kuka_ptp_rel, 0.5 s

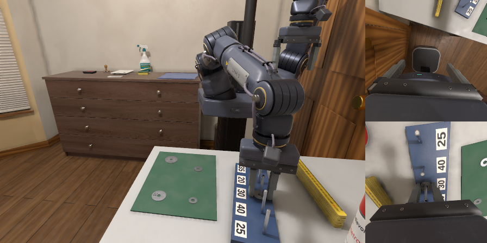R joints -1 76 4 32 -25 74 28, 686 -172 828, 0 0 -100, -32 -95 0, 29. L joints -49 22 -14 97 -12 73 40, 376 27 1072, 0 0 -100, 0 -100 0, 110. Torso joints 508. Camera 1047 -363 1149, -93 3 -37, 3 100 0

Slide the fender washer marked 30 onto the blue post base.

R: PTP_REL {A1 0.13, A2 0.56, A3 -0.07, A4 -0.27, A5 0.00, A6 -0.36, A7 -0.07}
R: GRIP(41.5)
L: PTP_REL {A1 0.04, A2 0.06, A3 0.00, A4 -0.06, A5 0.02, A6 0.01, A7 -0.04}
